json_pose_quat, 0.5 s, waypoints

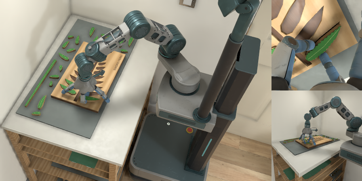R 517 208 52, 0 3 -100, -12 99 3, 21, tips 0 -19 157, 112 0 147, 0 21 158, -116 0 145. Base. Camera 91 1109 1491, 11 -58 -81, -95 -29 8
{"arm": {"position": [0.517, 0.208, 0.052], "rotation": [0.001, 0.061, -0.998, -0.013], "gripper": 0.021, "thumb": [0.000, -0.019, 0.157], "index": [0.112, 0.000, 0.147], "middle": [0.000, 0.021, 0.158], "ring": [-0.116, 0.000, 0.145]}, "base": [0.000, 0.000, 0.000]}

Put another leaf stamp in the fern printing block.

{"arm": {"position": [0.517, 0.207, 0.050], "rotation": [0.000, 0.060, -0.998, -0.013], "gripper": 0.024, "thumb": [0.000, -0.021, 0.157], "middle": [0.000, 0.024, 0.158], "ring": [-0.117, 0.000, 0.144]}}
